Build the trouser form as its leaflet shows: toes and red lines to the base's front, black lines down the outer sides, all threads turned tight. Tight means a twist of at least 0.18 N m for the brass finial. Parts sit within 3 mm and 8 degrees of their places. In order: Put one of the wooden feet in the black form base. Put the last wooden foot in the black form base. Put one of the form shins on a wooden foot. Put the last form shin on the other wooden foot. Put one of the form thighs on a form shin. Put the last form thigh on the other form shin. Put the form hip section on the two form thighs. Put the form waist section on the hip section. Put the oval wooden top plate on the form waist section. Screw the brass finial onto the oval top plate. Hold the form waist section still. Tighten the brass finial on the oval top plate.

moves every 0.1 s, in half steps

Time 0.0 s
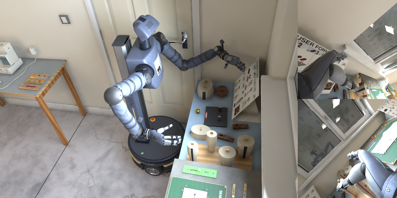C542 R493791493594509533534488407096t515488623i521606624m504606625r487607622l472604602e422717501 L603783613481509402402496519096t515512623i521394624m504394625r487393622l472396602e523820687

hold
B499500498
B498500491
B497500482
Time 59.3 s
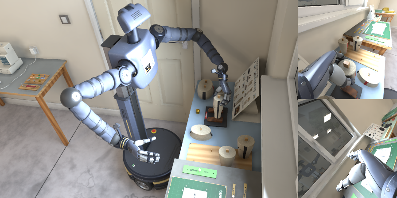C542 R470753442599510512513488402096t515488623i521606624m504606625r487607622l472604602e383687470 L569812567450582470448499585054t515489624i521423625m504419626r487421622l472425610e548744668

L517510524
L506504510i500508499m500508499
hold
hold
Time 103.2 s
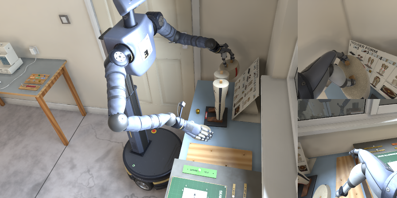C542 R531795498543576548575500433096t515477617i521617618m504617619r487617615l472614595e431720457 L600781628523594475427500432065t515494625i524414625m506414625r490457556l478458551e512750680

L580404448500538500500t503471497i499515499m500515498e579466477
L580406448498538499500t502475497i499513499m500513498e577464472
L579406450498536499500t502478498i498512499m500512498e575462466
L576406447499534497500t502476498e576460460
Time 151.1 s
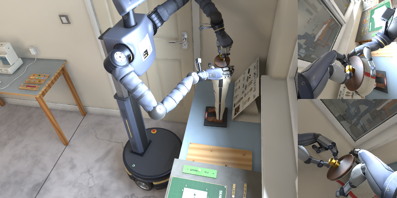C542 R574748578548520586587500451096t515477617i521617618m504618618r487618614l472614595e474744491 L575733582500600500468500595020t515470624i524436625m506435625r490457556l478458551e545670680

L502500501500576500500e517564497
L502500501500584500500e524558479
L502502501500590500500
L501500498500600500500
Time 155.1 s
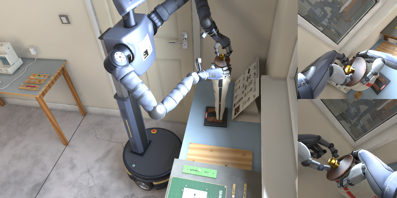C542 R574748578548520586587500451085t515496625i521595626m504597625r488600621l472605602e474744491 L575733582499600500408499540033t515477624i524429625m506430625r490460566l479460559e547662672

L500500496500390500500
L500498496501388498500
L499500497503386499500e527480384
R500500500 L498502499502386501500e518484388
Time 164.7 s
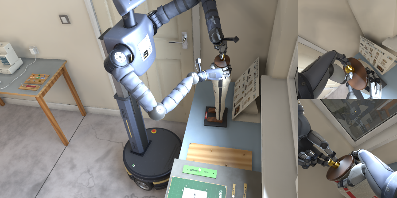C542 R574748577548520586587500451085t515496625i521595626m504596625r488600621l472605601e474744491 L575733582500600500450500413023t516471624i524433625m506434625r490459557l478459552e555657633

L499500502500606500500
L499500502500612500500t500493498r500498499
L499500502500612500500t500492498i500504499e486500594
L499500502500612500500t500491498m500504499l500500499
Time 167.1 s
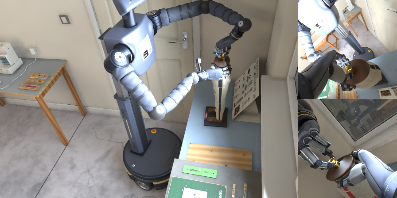C542 R574748577548520585587500451085t515495625i521594626m504596626r488600621l472605601e474744491 L575733582499600499598501479022t516471624i524434625m506435625r490457556l478459551e561682643

L499500497501614498500e497442422
L499498497502606496500t499495499i500503499m500502499e489434441
L498498499504592497500t499500500i500501500m500500501e490458462
L500500500504564497500t500502500i500499500m500499500
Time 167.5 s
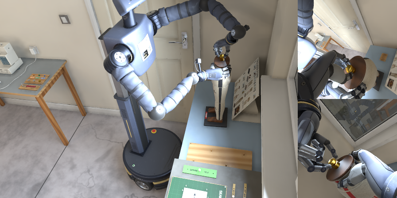C542 R573748577548520586587500451085t515495625i521594626m504596626r488600621l472605601e474744491 L575733582499600500560500420024t516472624i524433626m506434626r490457556l478459551e560672630

Lt500503500i500498500m500497500
L503502504501486498500t500504500i500497500m500496500
L503502504501450498500e502504510
L501500503501422498500m500498500
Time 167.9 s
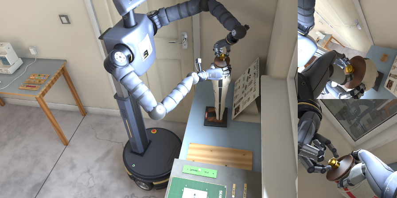C542 R574748577548520586587500451085t515495625i521594626m504596626r488600621l472605601e474744491 L575733582500600500573500432031t516476624i524430626m506430626r490457556l478459551e560672630

L502498501500402500500t499501500r500502503l500501504e501504538
L501500503500390500500t499501500r500503504l500501503
L502500505500388500500r500500505l501502506e495504576
L500500504498388499500r500501504l501500503
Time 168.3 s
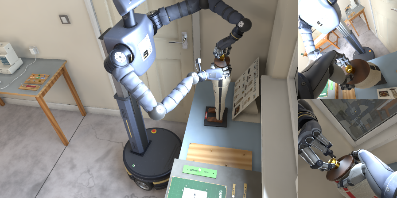C542 R574748577548520586587500451085t515495625i521594626m504596626r488600621l472605601e474744491 L576733582500600501600500504032t515476624i524429626m506429626r490459561l478461556e560673641

L499498502498388499500r500500502l500500503e482496598
L497498501498386499500r500500502l500500502
L497498501498388499500r500500502e467490602
L498498504498388499500r500501503
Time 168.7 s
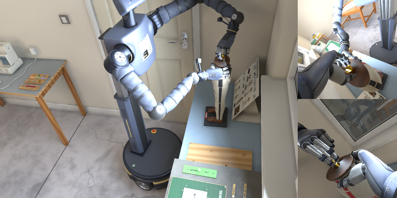C542 R574748577548520586587500451085t515495625i521594626m504596626r488600621l472605601e474744491 L576733582500600501565499576032t515477624i524429626m506429626r490459564l478460558e555672662

L497498501498388499500r500500502l501500501e455476585
L496500500498394499500r500500502
L496498498499408497500r500500501
L498498499499420497500e469452522
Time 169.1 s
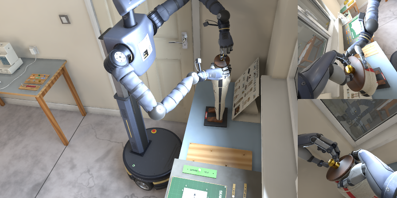C542 R573748577548520586587500451085t515495625i521594626m504596626r488600621l472605601e474744491 L575733583500600501497499600032t515477624i524429626m506429626r490460566l479460559e547667676

L498498499498428499500
R500500500 L496498498498436499500
L496500498500442500500e487454487
Rt501532501r499493501 L498500499500444500500e496480491
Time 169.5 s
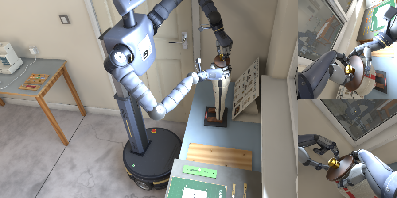C542 R573748577548520586587500451085t515495625i521594626m504596626r488600622l472605601e474744491 L575733583500600500453500588032t515477624i524429626m506429626r490460566l479460559e542655675

L500500500502440501500e506506496
L500500500500432500500e516524495
L500500500498426499500e524534488
L502498496501414498500e536532464
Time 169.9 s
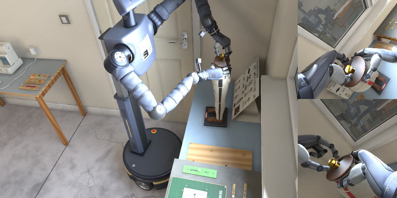C542 R574748577548520586587500451085t515495625i521594626m504596626r488600622l472605601e474744491 L575733583500600500416500554032t515477624i524429626m506429626r490460566l479460559e545659674

L502498496500400500500
L500500496500390500500
L500500496501386498500
L497500496503386499500e525478383
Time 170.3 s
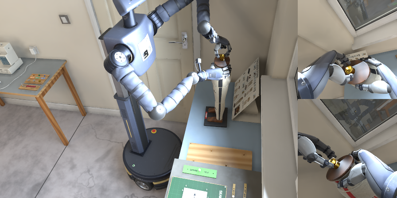C542 R574748577548520586587500451085t515495625i521594626m504596626r488600622l472605601e474744491 L575733582500600499402500478032t515477624i524429626m506429626r490460566l479460559e553658656

L498500499502388501500
L500502500502388501500e510490400
R500500500 L500502500501386503500i500503499m500502499e505494411
L499500497501394503500t500492500i500507499m500506499
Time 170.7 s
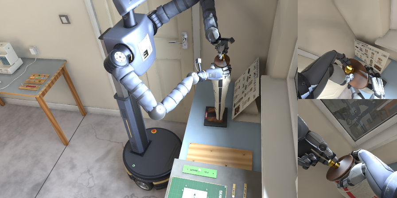C542 R574748577548520586587500451085t515495625i521594626m504596626r488600622l472605601e474744491 L575733582500600500450500414030t515476624i524431625m506431625r490460566l479460559e555656636

L498500499502410501500t500491500i500506500m500505500
L500500500500442500500t500496500i500504500m500501500
Lt500501500i499500500m500501500
L497500501499498502500t501496499i499502499m500504499r500500499l500500499
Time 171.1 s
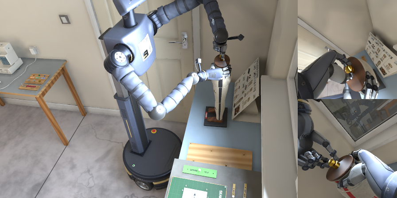C542 R574748577548520586587500451085t515495625i521594626m504595626r488599622l472605601e474744491 L575733582500600500482500402024t515472624i524434626m507432626r490460566l479460559e556659630

Lt501491498i499504499m500506498r500500497l500500497
L498500499t501490497i499505498
Lt501490497i499506498m499507497r500500497l501500497
Lm499507498r500500497
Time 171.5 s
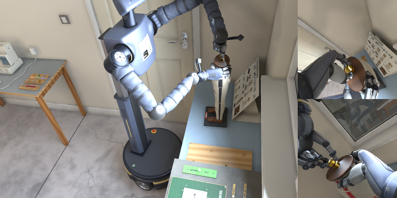C542 R574748577548520586587500451085t515495625i521594626m504595626r488599622l472605601e474744491 L575733582500600500481500402022t515470624i524435625m506433625r490460562l479460556e556659630

L500500500i499506499r500500497l501499498
R502500501 L500500500501500498500r500500497l500500498
R503500499 L500502500501520498500
L498502499500552500500r500499497l500500498e495486520
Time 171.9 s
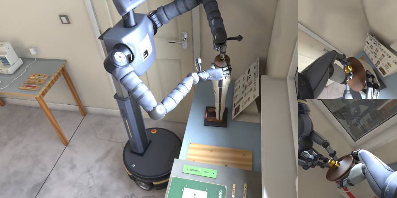C542 R574748577548520586587500451085t515495625i521594626m504595626r488599622l472605601e474744491 L575733582500600500471500404021t516471624i524435625m506434625r490460559l479460553e556659630

L497502501500580500500
L498502504500600500500
L499502502500610500500t498490497m500505498r499499499l500499499e490486573
L499502502502614501500
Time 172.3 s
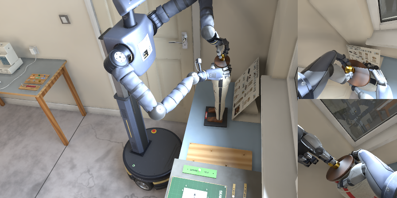C542 R574748577548520586587500451085t515495625i521594626m504595626r487599622l472605601e474744491 L575733582500600500415500448021t516471624i524435625m506434625r490459557l479459552e554655641

L497502501502614501500e484504602
L497502501499614502500r500499499l500499499
L499502502499612502500e478550623
L501502503500610500500
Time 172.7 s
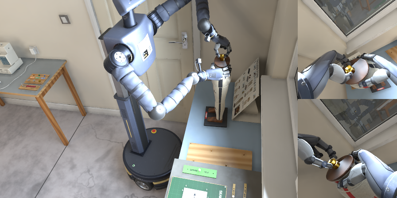C542 R574748577548520586587500451085t515495625i521594626m504595626r487599622l472605601e474744491 L575733582499600501404499526021t516471624i524435625m506434625r490458556l478458551e551660664

L501502503498604499500
L500500500498594499500
L499502502500584500500e478518543
R500500500 L501502503499578502500
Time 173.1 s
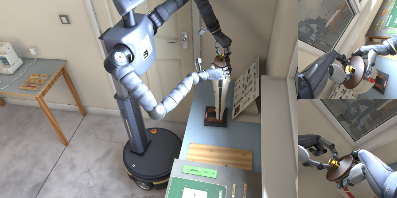C542 R574748577548520586587500451085t515495625i521594626m504595626r487599622l472605601e474744491 L575733583500600501440499580021t515471624i524435625m506434625r490458556l478458551e546667678

L502500501497574501500e495528520
L503500499497574501500e506548510
L502500501500578500500e516562499
L502500501500582500500e522566487
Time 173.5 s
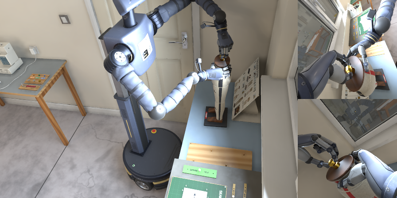C542 R574748577548520586587500451085t515495625i521594626m504595626r487599622l472605601e474744491 L575733583500600501492499600021t515471624i524435625m506434625r490458556l478458551e547676680

L503500499500588500500e527556469
L501502498500598500500
L501500498500608500500
L504500497500612500500
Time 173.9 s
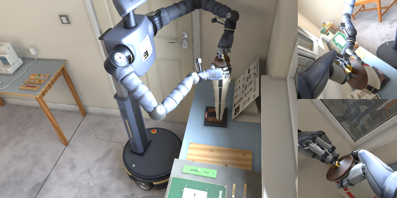C542 R574748577548520585587500451085t515495625i521594626m504595626r487599622l472605601e475744491 L575733583500600500560500580021t515471624i524435625m506434625r490458556l478458551e553685670

L502500496500614500500
R498500499 L499500497500614500500e536492393
L499500497503614499500t498490498r500499500
L500500496504614497500e517480399
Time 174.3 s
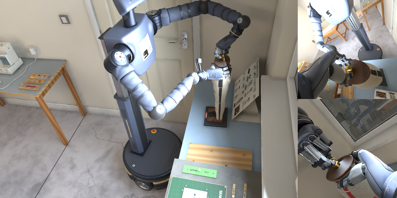C542 R574748577548520585587500451085t515495625i521594626m504595626r487599622l472605601e474743491 L576733582500600499600500510022t516472624i524436625m506435625r490457556l478458551e560685650

L500500496504614497500e508464408
Rt500532501m499493500r501494501 L500500496503614499500e499438417
L499500497503610499500t498492498i500504499m500503499e492424427
L500500500501600498500t499497500i500501500m500501500e489440450
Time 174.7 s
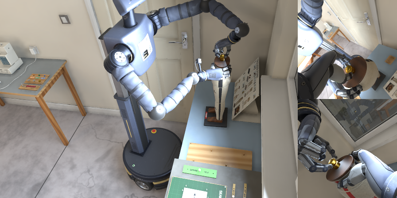C542 R574748577548520586587500451085t515495625i521594626m504595626r488599622l472605601e474744491 L575733582499600499576500435022t516472624i524435625m506434625r490457556l478458551e561675633

L500500500502582496500t500501500i500499500m500499500
L502500501502546496500t500502500i499498500m500498500
L504502502504508497500t499503500i499497500m500497500
L504502502501466498500t500504500i500497500m500497500
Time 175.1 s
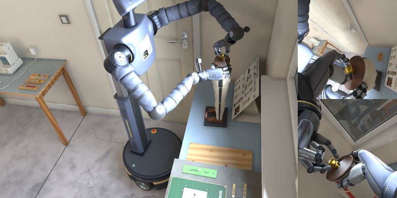C542 R574748577548520586587500451085t515495625i521594626m503595626r488599622l472605601e474744491 L575734582500600500559500419028t516474624i523432626m506432625r490457556l478458551e560671630

L502500501501434498500t500503500e503510517
L502500501501410498500
L501500503500396500500i500499500m500499500r500500503l500501501e501506547
L501500503498390499500t499500500r500501504l501502505
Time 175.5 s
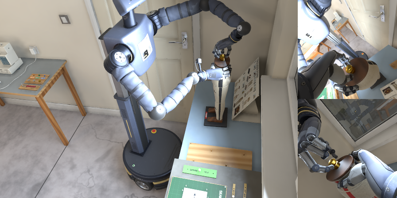C542 R574748577548520586587500451085t515495625i521594626m503595626r488599622l472605601e474744491 L576734582500600501597500474032t516477624i524430626m506430625r490457558l478459551e560674636

L501498503498388499500m500499500r500502507l500502504e493498581
L501498503500388500500l501501506
L501498503500388500500r500500503e480496597
L499500502498388499500r500500502l501500503
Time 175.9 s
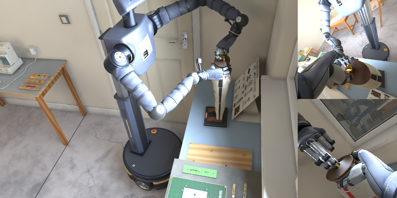C542 R574748577548520586587500451085t515495625i521594626m503595626r488599622l472605601e474744491 L576734582500600501585499553032t515477624i524429626m506429625r490459564l479460558e558673653

L496498503498388499500t500501500e462486602
L496498503499388497500r500501501l500500501
L497498501499390497500r500501501e455474580
R500500500 L498498499496402498500
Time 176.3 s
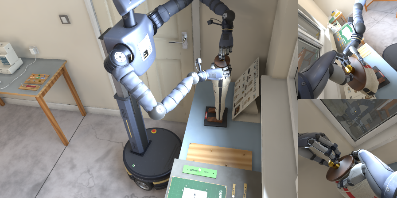C542 R574748577548520586587500451085t515495625i521594626m503595626r488599622l472605601e474744491 L576734583499600501521499598033t515477624i524429626m506429625r490460566l479461559e550670672

L498498499496416498500e466462537
L498500499499424497500
L498500499501432498500
L496500498500438500500e485456495
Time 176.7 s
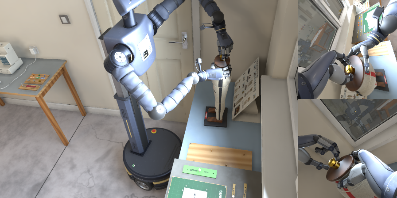C542 R574748577548520586587500451085t515495625i521594626m503595626r488599622l472605601e474744491 L575734583500600501468499595033t515477624i524429626m506429625r490460566l479461559e544660677

L497500501500440500500e492474494
L498500499500440500500e502498496
L500500500500434500500e512520495
L501500498498426499500e522532488
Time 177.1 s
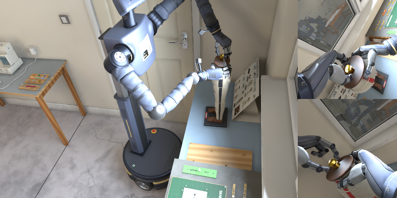C542 R574748577548520586587500451085t515495625i521594626m503595626r488599622l472605601e474744491 L575734583500600501429499571033t515478624i524429626m506429625r490460566l479460559e544659676

L502498496499418497500e532534471
L502498496501406498500e539516441
L499500497500394500500
L500500496500388500500
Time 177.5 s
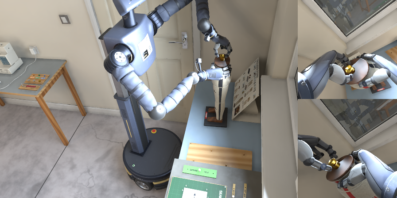C542 R574748577548520586587500451085t515495625i521594626m503595626r488599622l472605601e474744491 L575734582500600500400500507033t515478624i524429626m506429625r490460566l479460559e551663665

L500500496500386500500e529476385
L499500497502388501500
Rm500493500r499494501 L498500499502394501500t500495500i500506500m500506500e511482398
L498502499502404501500m500510500
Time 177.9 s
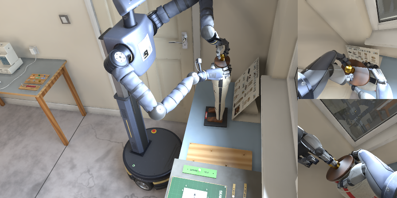C542 R574748577548520586587500451085t515495625i521594626m504595626r487599622l472605601e474744491 L575733582501600500425500434028t515475624i524432626m506432625r490460566l479460559e556659643

L500500500502428501500t500495500i500506500m500505500
Lt500495500i500501500m500499500
Lt500499500i499502500m500503499
L497500501500502500500t501496499i499504499m500506498r500500499
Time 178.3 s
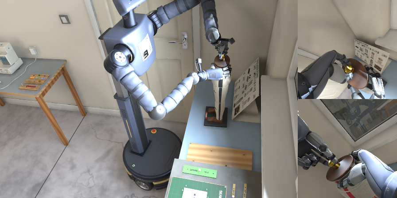C542 R574748577548520586587500451085t515495625i521594626m504595626r487599622l472605601e474744491 L575733582500600500441500419024t515472625i524434626m506433626r490460566l479460559e556660636

Lt501492497i499507498m500509497r500500497l500500497
Lt501489497i499507498
Lr500500497l501500497
Lr500500497l501499498
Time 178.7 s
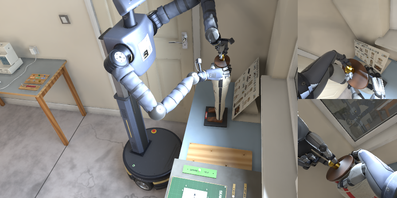C542 R574748577548520586587500451085t515495625i521594626m504595626r487599622l472605601e474744491 L575733582501600500441501419022t515471624i524435626m506434626r490460562l479460556e556660636

L497500501499500502500l501499498
L497502501498512504500r500500497l500500498
L497502501501542503500e495490527
L497502501499572502500r500499497l500500498
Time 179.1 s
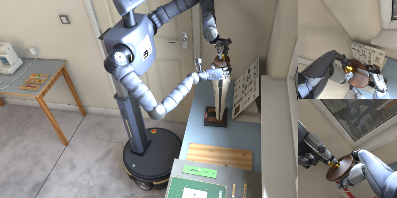C542 R574748577548520586587500451085t515495625i521594626m504595626r487599622l472605601e474744491 L575734582500600500426500432022t516471624i524435626m506435625r490460559l479460554e556659639

L497500501499594502500
L496502503499606502500e484504595
L498502504500610500500t499490497r499499499l500499499
L497502501498612499500e471522611
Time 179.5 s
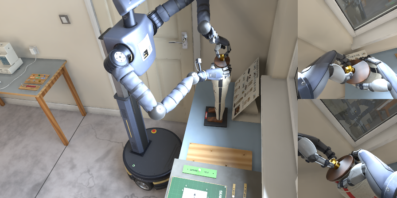C542 R574748577548520586587500451085t515495625i521594626m504595626r487599622l472605601e474744491 L575734582499600501400499501022t516471624i524435626m506435625r490459557l479459552e553660657

L497502501497614501500
L497500501499608502500r500499499l500499499
L498500504498596499500e469530570
L499502502498586499500
